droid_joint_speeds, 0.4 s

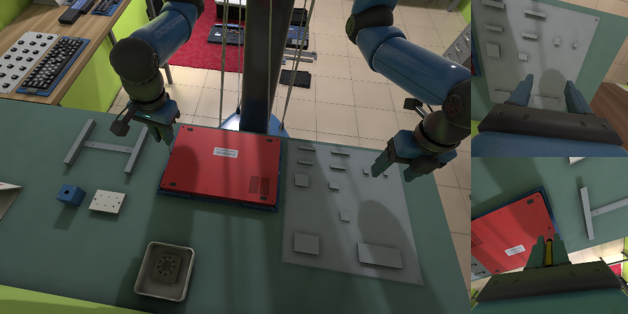R joints -1 4 103 0 -107 -169, 459 -209 127, 0 0 -100, -17 -98 0, 18. L joints 17 10 98 0 -108 -17, 473 337 136, 0 1 -100, 0 100 1, 63. Torso joints 788. Base. Camera 789 14 633, -51 -7 -86, -16 99 2

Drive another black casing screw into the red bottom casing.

[-0.57, -0.34, 0.39, 0.00, -0.05, -0.02, 1.00, 0.00, 0.00, 0.00, 0.00, 0.00, 0.00, 0.33, 0.000, 0.000, 0.000, 0.000]
